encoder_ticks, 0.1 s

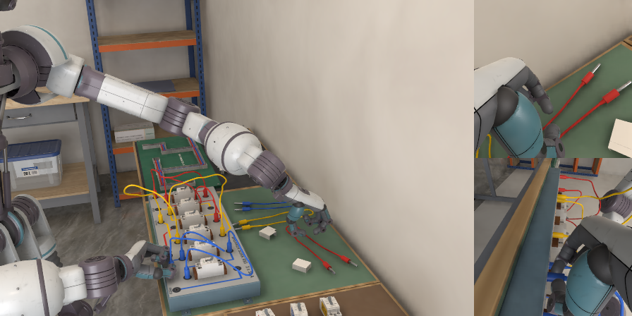R joints 14 48 -34 111 111 -34 -139, 537 -91 57, 76 49 -44, -46 87 18, 0, tips 19 44 131, 27 70 134, 9 56 79. L joints 68 24 -72 68 26 -74 77, 869 141 52, 3 1 -100, -88 -47 -3, 8, tips 24 -38 133, 26 -79 135, 9 -55 93. Torso joints 568. Base. Camera 1005 -1167 843, -24 89 -38, 97 24 -4
2203,2589,1663,3312,3316,1666,471,0,19,44,131,27,70,134,9,56,79,2819,2316,1230,2827,2343,1209,2919,8,24,-38,133,26,-79,135,9,-55,93,568,0,0,2048

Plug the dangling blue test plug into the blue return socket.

2203,2588,1664,3313,3314,1666,468,0,27,64,121,31,51,123,9,56,79,2824,2317,1232,2830,2343,1206,2919,8,24,-38,133,26,-79,135,9,-56,92,567,0,0,2048
